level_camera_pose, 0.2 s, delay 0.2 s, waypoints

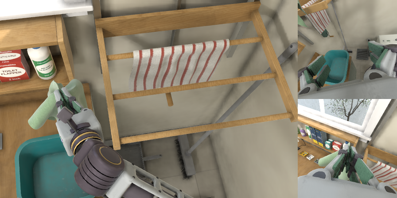R -156 755 355, -44 40 81, 89 8 45, 4. L -269 1013 110, 70 57 43, 51 2 -86, 112. Camera 1428, 5 90 44, 100 -6 0
R461689339456540581589508545004 L433753277570557543551502414112

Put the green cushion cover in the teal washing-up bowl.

R446709334455539580589508545005 L433753278570557543551502414112
